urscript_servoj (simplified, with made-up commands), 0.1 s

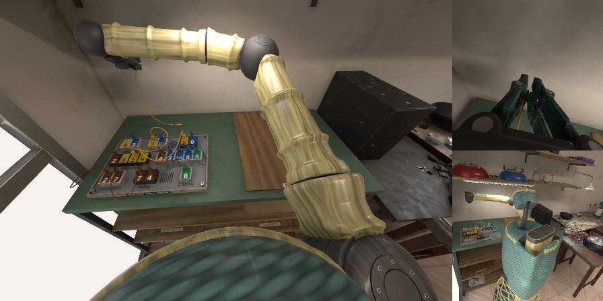R joints 109 14 86 82 49 89 84, 954 60 319, 82 -26 -51, -30 -95 1, 11. Torso joints 497. Base. Head -22 46. Camera 124 -31 527, 64 -26 -72, -38 -93 0
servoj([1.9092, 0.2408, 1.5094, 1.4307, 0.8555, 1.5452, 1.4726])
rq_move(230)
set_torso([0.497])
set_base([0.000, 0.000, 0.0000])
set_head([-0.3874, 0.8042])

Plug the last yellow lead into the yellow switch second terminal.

servoj([1.8455, 0.2372, 1.5918, 1.3871, 1.0459, 1.6041, 1.4137])
rq_move(255)
set_torso([0.499])
set_base([0.000, 0.000, 0.0007])
set_head([-0.3847, 0.8044])
